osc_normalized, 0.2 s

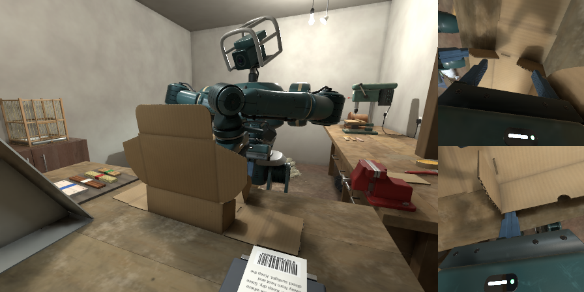R 392 111 42, 32 0 -95, -1 -100 0, 0. L 539 126 96, -24 1 -97, 97 -2 -24, 94. Base. Camera 971 302 298, -87 -44 -23, -45 89 -1

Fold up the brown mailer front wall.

[0.068, 0.001, 0.060, 0.003, -0.207, -0.002, 1.00, 0.000, 0.000, 0.000, 0.000, 0.000, 0.000, -0.71, 0.000, 0.000, 0.000]
